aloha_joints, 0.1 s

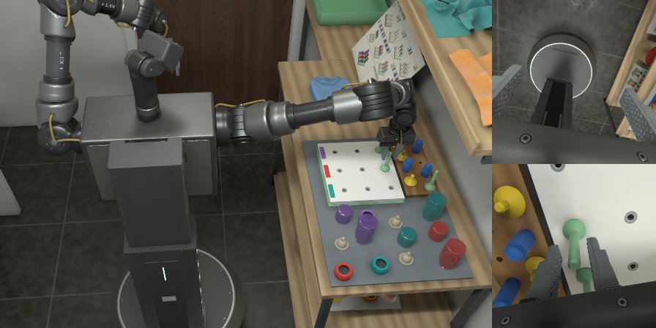R joints 31 123 -73 93 -52 26 75, 127 -765 103, 0 0 -100, 1 100 0, 30. L joints 152 -4 -123 110 -31 46 -149, 387 -9 286, 0 0 -100, 0 -100 0, 110. Torso joints 673. Base. Camera -1014 -149 1458, 64 -7 -76, -9 -100 2
[2.658, -0.069, -2.143, 1.925, -0.544, 0.809, -2.600, 1.00, 0.544, 2.140, -1.267, 1.615, -0.908, 0.451, 1.300, 0.27, 0.673, 0.000, 0.000, 0.000]

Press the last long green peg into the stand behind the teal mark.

[2.658, -0.069, -2.143, 1.925, -0.544, 0.809, -2.600, 1.00, 0.544, 2.140, -1.268, 1.615, -0.908, 0.451, 1.300, 0.27, 0.673, 0.000, 0.000, 0.000]
